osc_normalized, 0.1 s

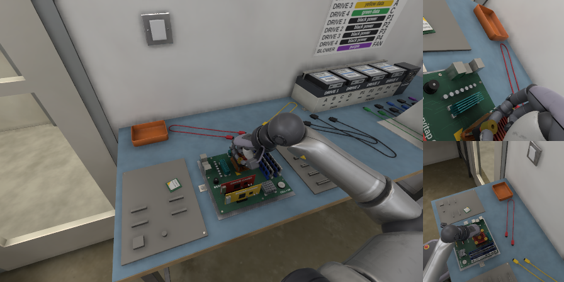R 404 -304 59, 0 0 -100, 99 11 0, 4, tips 15 27 90, 15 49 92, 5 38 53, -9 36 47. Base. Head -30 42. Camera 122 -44 476, 64 -37 -67, -50 -87 0

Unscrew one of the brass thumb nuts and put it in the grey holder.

[0.000, 0.000, 0.000, 0.000, 0.000, -0.123, 0.87, -0.001, -0.013, 0.003, -0.003, 0.016, 0.003, 0.000, 0.000, 0.000, 0.000, 0.000, 0.000, 0.000, 0.000, 0.000, 0.000, 0.000]
